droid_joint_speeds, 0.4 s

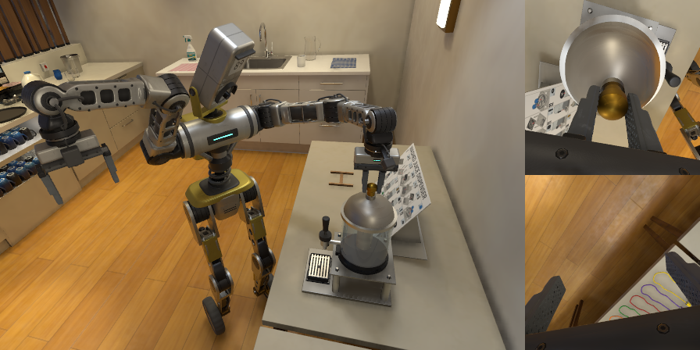R joints 141 -13 97 80 41 103 105, 345 -429 562, 0 0 -100, -10 100 0, 110. L joints 104 28 -87 51 -86 105 -19, 576 248 398, 0 0 -100, -69 -73 0, 28. Torso joints 467. Base. Camera 1056 -349 941, -74 39 -55, 51 86 -8

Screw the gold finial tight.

[0.00, 0.00, 0.00, 0.00, 0.00, 0.00, 0.00, 0.00, -0.04, 0.01, 0.04, 0.02, -0.03, -0.01, -2.03, 1.00, 0.000, 0.000, 0.000, 0.000]
